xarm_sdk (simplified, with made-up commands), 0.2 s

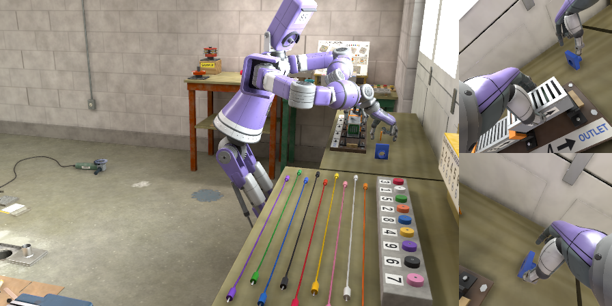R 578 -191 984, 0 17 -99, 100 3 0, 49, tips 15 3 124, 15 90 125, 6 44 74, -10 40 66. L 452 -29 1000, 0 -1 -100, -100 -1 0, 48, tips 15 -14 125, 24 -77 125, 6 -77 125, -10 -43 56. Base. Camera 477 -2107 1499, -27 91 -31, 96 29 0
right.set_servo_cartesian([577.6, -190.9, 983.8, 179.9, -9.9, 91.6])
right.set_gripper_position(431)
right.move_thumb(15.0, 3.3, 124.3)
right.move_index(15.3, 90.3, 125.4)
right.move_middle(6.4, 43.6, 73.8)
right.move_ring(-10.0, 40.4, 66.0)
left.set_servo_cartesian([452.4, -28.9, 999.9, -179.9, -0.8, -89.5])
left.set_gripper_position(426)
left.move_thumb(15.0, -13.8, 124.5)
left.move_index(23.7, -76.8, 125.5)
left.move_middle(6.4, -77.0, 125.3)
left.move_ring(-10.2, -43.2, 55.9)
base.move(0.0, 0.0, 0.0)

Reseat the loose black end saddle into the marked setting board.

right.set_servo_cartesian([577.5, -190.8, 983.8, 179.9, -9.9, 91.6])
right.set_gripper_position(430)
right.move_thumb(15.0, 3.4, 124.3)
right.move_middle(6.4, 43.6, 73.9)
right.move_ring(-10.0, 40.4, 66.1)
left.set_servo_cartesian([452.3, -28.1, 993.0, -179.3, -1.1, -89.5])
left.set_gripper_position(294)
left.move_thumb(17.0, -36.7, 120.5)
left.move_index(22.7, -64.6, 123.6)
left.move_middle(5.6, -65.8, 122.6)
